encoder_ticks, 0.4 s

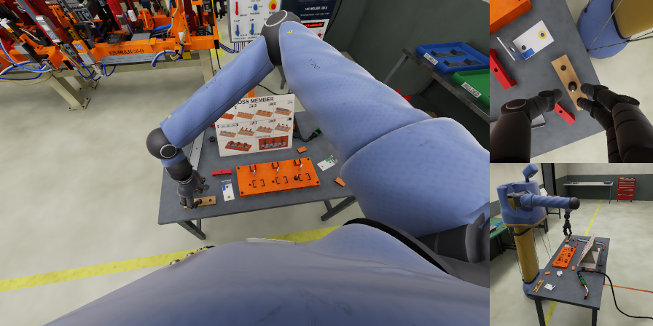R joints 89 -2 -115 117 -68 -13 56, 441 161 92, 0 0 -100, -87 49 0, 30, tips 0 -27 177, 15 25 178, -15 25 178. Torso joints 858. Base. Head -8 58. Camera 125 -11 839, 52 -7 -85, -14 -99 0
3055,2026,738,3380,1272,1905,2690,30,0,-27,177,15,25,178,-15,25,178,858,0,0,2048,1958,2709

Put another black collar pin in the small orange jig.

3033,2022,712,3357,1292,1883,2670,30,0,-27,176,15,25,178,-15,25,178,855,0,0,2048,1958,2708
